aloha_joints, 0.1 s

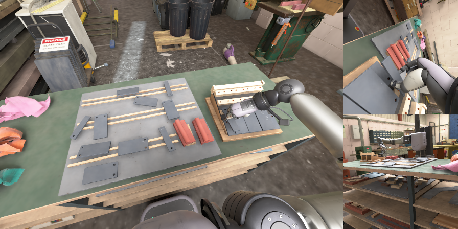R joints 100 104 86 112 -56 -74 -86, 369 -335 910, 29 -2 -96, 9 100 1, 12, tips 14 23 105, 14 58 105, 5 38 53, -8 36 47. Torso joints 687. Base. Head -14 53. Camera 122 -21 1352, 59 -15 -80, -25 -97 0
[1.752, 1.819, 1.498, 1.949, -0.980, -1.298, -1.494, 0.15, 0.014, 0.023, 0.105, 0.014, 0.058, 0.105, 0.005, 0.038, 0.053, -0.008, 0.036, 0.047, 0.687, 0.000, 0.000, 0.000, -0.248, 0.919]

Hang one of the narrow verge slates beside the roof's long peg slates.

[1.746, 1.838, 1.479, 1.969, -0.996, -1.248, -1.506, 0.00, 0.015, 0.043, 0.098, 0.016, 0.039, 0.099, 0.005, 0.038, 0.053, -0.008, 0.035, 0.047, 0.687, 0.000, 0.000, 0.000, -0.247, 0.919]
